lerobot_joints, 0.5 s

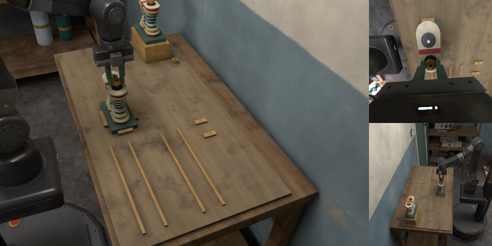R joints -22 10 102 0 69 109, 400 65 185, 0 0 -100, 100 5 0, 26. Torso joints 372. Camera 250 -843 823, 29 69 -67, 93 -36 4
{"j1.pos": -21.7, "j2.pos": 9.5, "j3.pos": 101.5, "j4.pos": 0.0, "j5.pos": 69.0, "j6.pos": 109.0, "grip.pos": 24, "t1.pos": 372.0}

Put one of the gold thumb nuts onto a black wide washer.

{"j1.pos": -21.7, "j2.pos": 10.0, "j3.pos": 101.8, "j4.pos": 0.0, "j5.pos": 68.3, "j6.pos": 117.4, "grip.pos": 12, "t1.pos": 371.9}
